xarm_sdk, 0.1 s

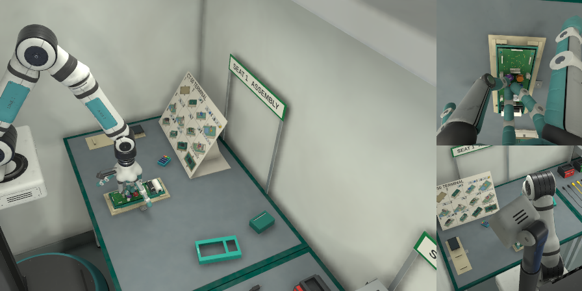R 440 -74 62, 0 1 -100, 78 63 0, 5, tips 0 -11 145, 111 -36 131, 6 7 146, -7 8 147, -112 -36 129. Base. Camera 182 -1125 1182, 40 66 -64, 88 -46 7
arm.set_servo_cartesian([439.8, -74.4, 61.5, 179.8, -0.5, 128.8])
arm.set_gripper_position(27)
arm.move_thumb(0.0, -11.2, 145.4)
arm.move_index(110.9, -36.0, 131.0)
arm.move_middle(6.4, 7.0, 146.4)
arm.move_ring(-7.0, 8.2, 146.8)
arm.move_little(-112.3, -36.3, 129.2)
base.move(0.0, 0.0, 0.0)

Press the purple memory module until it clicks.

arm.set_servo_cartesian([439.7, -74.8, 54.6, 180.0, 0.1, 129.3])
arm.set_gripper_position(0)
arm.move_thumb(0.0, -7.2, 143.4)
arm.move_index(111.9, -36.0, 130.0)
arm.move_middle(2.4, 3.0, 143.4)
arm.move_ring(-3.0, 3.2, 143.8)
arm.move_little(-111.3, -36.3, 130.2)
base.move(0.0, 0.1, 0.0)
